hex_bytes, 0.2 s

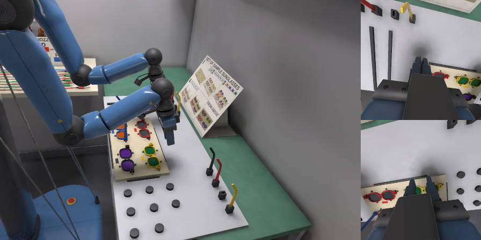R 32 589 762, 20 98 7, 30 1 -95, 30. L -23 575 1023, 20 98 7, 31 1 -95, 7. Base. Camera 1503, 7 54 84, 99 -13 0

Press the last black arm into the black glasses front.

98C9D087F800800800AE566F9DB7A2800800800FFF800800800
